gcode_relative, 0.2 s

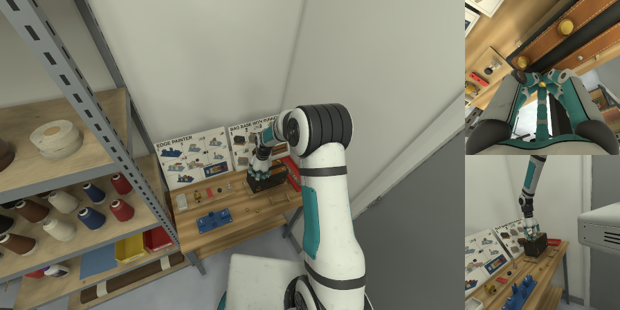R 594 126 167, 0 0 -100, -89 -46 0, 13, tips 0 -15 146, 14 -5 145, 8 12 145, -9 11 145, -14 -5 146. Base. Camera 21 197 953, 66 8 -75, 12 -99 0

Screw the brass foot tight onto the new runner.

G91 G1 X0.0 Y0.0 Z0.0 A0.0 B0.0 C0.0 S0.0
M100 (thumb) 0.0 -3.6 1.2
M100 (index) 3.3 -1.5 0.3
M100 (middle) 2.1 2.7 1.9
M100 (ring) -2.0 4.0 2.0
M100 (little) -3.7 0.1 1.9
